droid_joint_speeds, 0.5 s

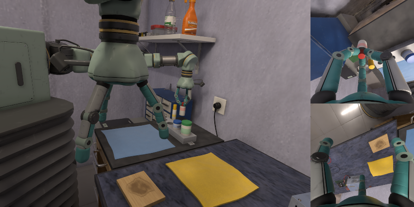R joints 106 12 -85 94 -114 120 133, 453 7 387, 0 0 -100, 0 100 0, 142, tips 0 -82 147, 71 41 147, -71 41 147. L joints 82 77 -75 49 -135 116 -104, 384 726 252, 0 0 -100, 80 -61 0, 13, tips 0 13 146, 13 -8 147, -13 -7 146. Torso joints 254. Base. Camera 626 -238 529, -38 88 -28, 91 41 7

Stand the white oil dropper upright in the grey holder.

[0.00, 0.00, 0.00, 0.00, 0.00, 0.00, 0.00, 0.00, 0.000, 0.000, 0.000, 0.000, 0.000, 0.000, 0.000, 0.000, 0.000, -0.17, 0.22, 0.13, 0.89, 0.09, 0.07, 1.26, 1.00, 0.000, -0.002, -0.002, -0.002, 0.000, -0.002, 0.004, 0.003, -0.002, 0.000, 0.000, 0.000, 0.000]
